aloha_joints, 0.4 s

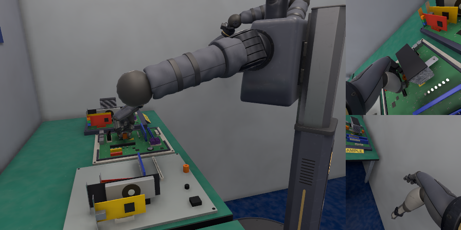R joints 3 127 1 122 101 -44 39, 460 -353 293, 0 0 -100, 100 0 0, 96, tips 15 -12 123, 21 106 124, 4 106 125, -13 107 122, -28 104 102. L joints 65 57 -83 113 36 -92 105, 518 313 40, 0 0 -100, -68 -73 0, 6, tips 15 -32 124, 15 -63 126, 6 -43 74, -10 -40 66, -21 -39 59. Torso joints 665. Base. Camera -202 921 388, 59 -76 -29, -80 -60 -3
[1.141, 0.999, -1.442, 1.977, 0.637, -1.609, 1.832, 0.06, 0.015, -0.032, 0.124, 0.015, -0.063, 0.126, 0.006, -0.043, 0.074, -0.010, -0.040, 0.066, -0.021, -0.039, 0.059, 0.060, 2.208, 0.019, 2.131, 1.764, -0.765, 0.682, 1.00, 0.015, -0.012, 0.123, 0.021, 0.106, 0.124, 0.004, 0.106, 0.125, -0.013, 0.107, 0.122, -0.028, 0.104, 0.102, 0.665, 0.000, 0.000, 0.000]

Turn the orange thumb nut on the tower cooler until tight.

[1.141, 0.999, -1.442, 1.977, 0.637, -1.609, 1.833, 0.00, 0.017, -0.049, 0.119, 0.018, -0.046, 0.120, 0.006, -0.043, 0.072, -0.010, -0.040, 0.064, -0.021, -0.039, 0.056, 0.060, 2.208, 0.018, 2.131, 1.764, -0.766, 0.681, 1.00, 0.015, -0.012, 0.123, 0.021, 0.106, 0.124, 0.004, 0.106, 0.125, -0.013, 0.107, 0.122, -0.028, 0.104, 0.102, 0.665, 0.000, 0.000, 0.000]
